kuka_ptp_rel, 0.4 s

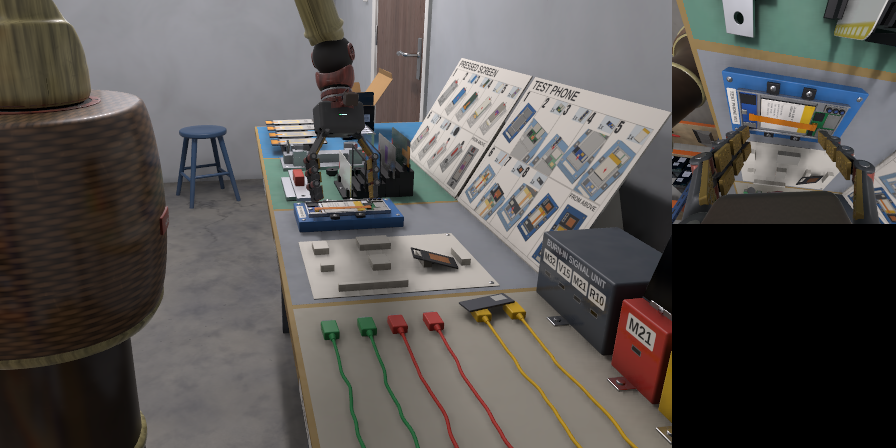R joints -35 35 39 81 -34 43 -41, 512 210 861, 5 -43 -90, 97 24 -7, 105. Torso joints 336. Camera 377 -912 1217, 10 93 -35, 99 -10 0

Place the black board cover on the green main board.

PTP_REL {A1 2.89, A2 -2.29, A3 0.04, A4 1.32, A5 0.19, A6 -0.75, A7 0.65}
GRIP(64.6)
